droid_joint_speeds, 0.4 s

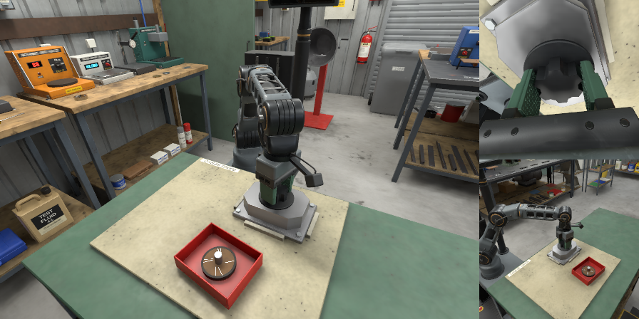R joints -37 23 70 0 86 142, 457 298 83, 0 0 -100, 96 -27 0, 51. Torso joints 291. Base. Camera 873 452 454, -72 -44 -54, -51 86 -3

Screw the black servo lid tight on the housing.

[0.00, 0.00, 0.00, 0.00, 0.00, 0.21, 0.20, 0.000, 0.000, 0.000, 0.000]
